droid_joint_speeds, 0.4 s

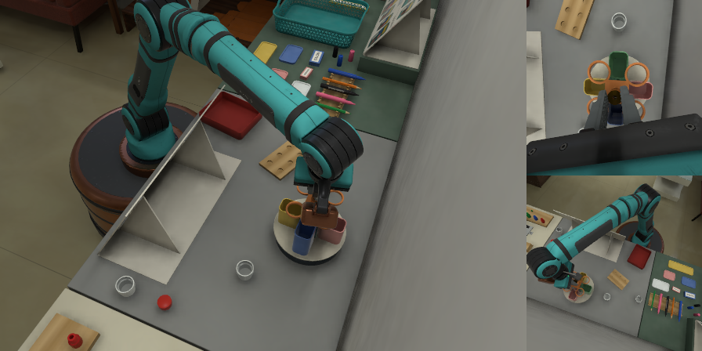R joints 15 24 68 14 101 48, 836 -152 194, -15 29 -95, 88 47 0, 20. Base. Camera 1049 -690 932, -35 52 -78, 81 58 3

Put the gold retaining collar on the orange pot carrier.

[0.00, 0.00, 0.05, 0.00, -0.04, -0.01, 1.00, 0.000, 0.000, 0.000]
